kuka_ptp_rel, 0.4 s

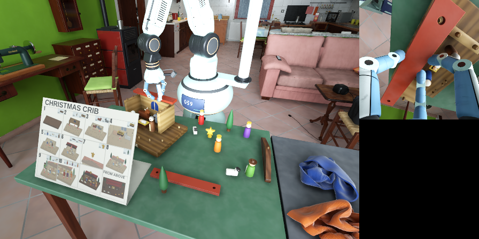R joints 18 14 139 -1 29 -15, 268 -98 170, -12 0 -99, 99 -3 -11, 38, tips 0 -35 147, 19 14 144, -16 14 144. Torso joints 311. Base. Camera 899 433 559, -71 -45 -54, -54 84 0

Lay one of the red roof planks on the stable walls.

PTP_REL {A1 -0.43, A2 1.46, A3 0.40, A4 -1.14, A5 -2.17, A6 1.54}
GRIP(22.5)
